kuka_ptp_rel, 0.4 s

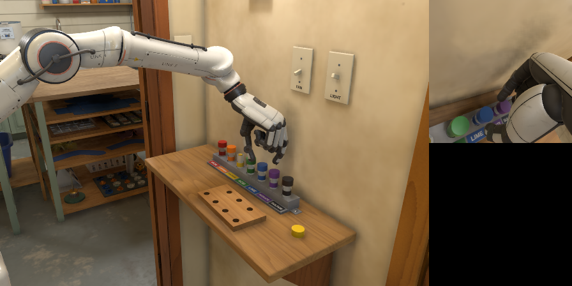R joints 3 49 55 -54 67 49, 853 -140 111, 0 -1 -100, 56 -83 1, 29, tips 21 31 177, 22 101 178, 9 62 98, -14 57 87, -31 56 79. Torso joints 483. Camera 161 -786 528, 58 73 -37, 78 -62 -1

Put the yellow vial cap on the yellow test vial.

PTP_REL {A1 5.41, A2 -4.57, A3 6.64, A4 2.61, A5 -5.65, A6 -2.03}
GRIP(29.2)
SET_middle({middle_x -1.0, middle_y 0.4, middle_z 2.8})
SET_ring({ring_x 0.1, ring_y 1.2, ring_z 3.6})
SET_little({little_x 0.6, little_y 0.0, little_z 1.4})
